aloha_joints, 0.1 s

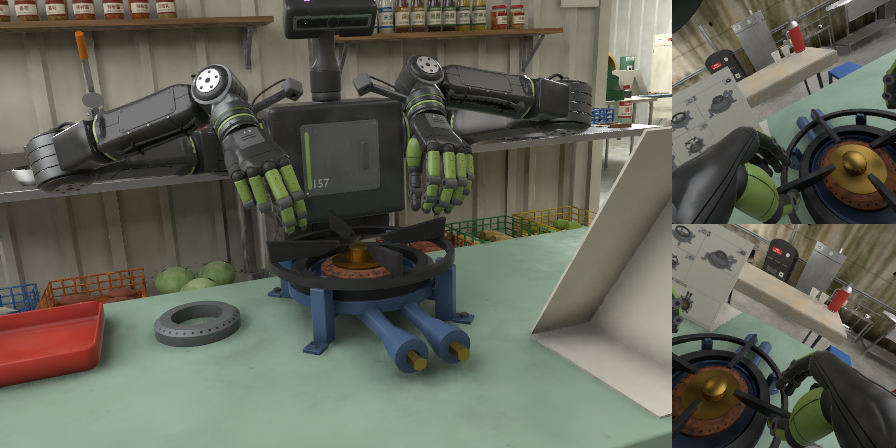R joints 95 65 -71 126 -109 76 -114, 461 -200 141, 14 23 -96, 99 1 14, 31, tips 15 24 124, 23 70 125, 6 70 125, -10 40 66, -21 39 60. L joints 99 27 -76 118 -120 90 -88, 459 0 141, 13 -23 -96, -99 0 -13, 30, tips 15 -24 124, 21 -70 125, 4 -70 125, -12 -69 122, -27 -71 109. Torso joints 261. Base. Camera 1195 -368 325, -92 29 -25, 31 95 -5
[1.725, 0.477, -1.335, 2.062, -2.092, 1.567, -1.532, 0.32, 0.015, -0.024, 0.124, 0.021, -0.070, 0.125, 0.004, -0.070, 0.125, -0.012, -0.069, 0.122, -0.027, -0.071, 0.109, 1.657, 1.134, -1.238, 2.198, -1.897, 1.321, -1.991, 0.33, 0.015, 0.024, 0.124, 0.023, 0.070, 0.125, 0.006, 0.070, 0.125, -0.010, 0.040, 0.066, -0.021, 0.039, 0.060, 0.261, 0.000, 0.000, 0.000]

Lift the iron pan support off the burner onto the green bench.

[1.686, 0.488, -1.365, 2.089, -2.144, 1.547, -1.511, 0.24, 0.015, -0.029, 0.123, 0.021, -0.067, 0.125, 0.004, -0.067, 0.125, -0.012, -0.066, 0.122, -0.027, -0.068, 0.109, 1.624, 1.159, -1.279, 2.220, -1.947, 1.267, -1.979, 0.24, 0.016, 0.029, 0.124, 0.023, 0.067, 0.125, 0.006, 0.067, 0.124, -0.010, 0.040, 0.065, -0.021, 0.039, 0.060, 0.262, 0.000, 0.000, 0.000]
